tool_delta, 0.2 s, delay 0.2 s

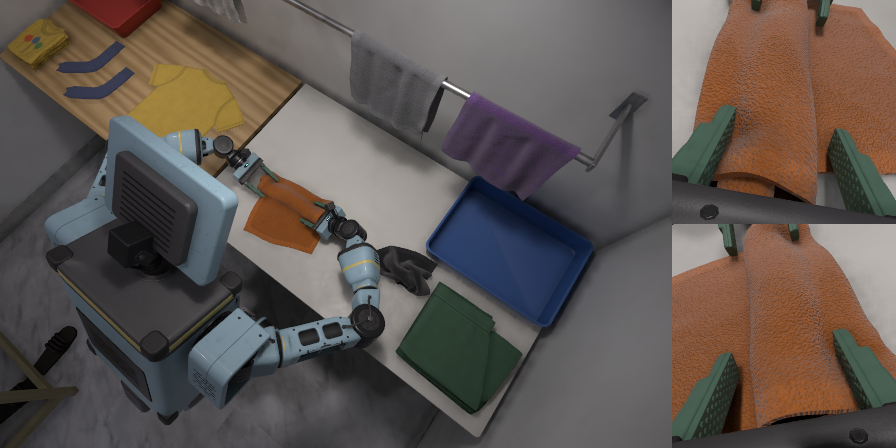R -147 1243 507, -72 45 53, 60 0 80, 71. L -303 1243 611, 71 45 -54, -61 0 -80, 70. Base. Camera 1267, -4 94 35, 100 5 0

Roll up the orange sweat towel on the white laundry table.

R496501501500500500488 L497499502500499499489 B500500500
